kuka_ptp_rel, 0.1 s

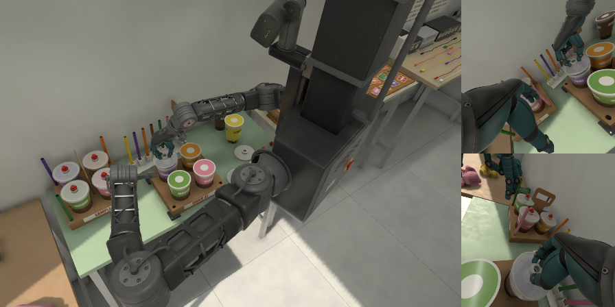R joints 62 5 -76 82 43 -69 35, 519 152 177, -7 -4 -100, 77 64 -8, 19, tips 15 30 124, 25 63 126, 6 64 125, -10 42 56. L joints 87 93 -101 125 70 -42 19, 451 364 223, 0 0 -100, -94 34 0, 89, tips 14 5 124, 24 -98 126, 6 -99 125, -10 -40 66. Torso joints 448. Base. Camera -206 661 1151, 41 -53 -74, -75 -66 6

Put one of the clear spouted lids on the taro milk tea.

R: PTP_REL {A1 -0.30, A2 0.17, A3 -0.14, A4 0.20, A5 -0.25, A6 0.16, A7 0.12}
R: GRIP(3.8)
